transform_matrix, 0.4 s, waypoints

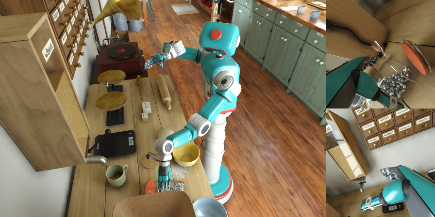R 369 60 428, 41 87 -27, 90 -43 2, 63, tips 10 -8 81, 14 69 82, 3 70 83, -8 70 80, -19 69 68. L 405 423 84, -6 2 -100, -27 -96 0, 63, tips 10 18 76, 14 -80 76, 3 -80 77, -8 -81 74, -19 -78 60. Camera 446 901 890, -10 -76 -64, -98 17 -5
right matrix: 0.103 0.904 0.415 0.369 0.255 -0.427 0.867 0.060 0.961 0.017 -0.275 0.428; gripper: 0.063; thumb: 0.010 -0.008 0.081; index: 0.014 0.069 0.082; middle: 0.003 0.070 0.083; ring: -0.008 0.070 0.080; little: -0.019 0.069 0.068
left matrix: 0.960 -0.273 -0.059 0.405 -0.272 -0.962 0.017 0.423 -0.061 -0.001 -0.998 0.084; gripper: 0.063; thumb: 0.010 0.018 0.076; index: 0.014 -0.080 0.076; middle: 0.003 -0.080 0.077; ring: -0.008 -0.081 0.074; little: -0.019 -0.078 0.060

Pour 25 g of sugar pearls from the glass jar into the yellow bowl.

right matrix: 0.102 0.904 0.415 0.368 0.254 -0.427 0.868 0.060 0.962 0.017 -0.273 0.427
left matrix: 0.961 -0.273 -0.053 0.407 -0.272 -0.962 0.017 0.423 -0.056 -0.002 -0.998 0.056; index: 0.014 -0.079 0.076
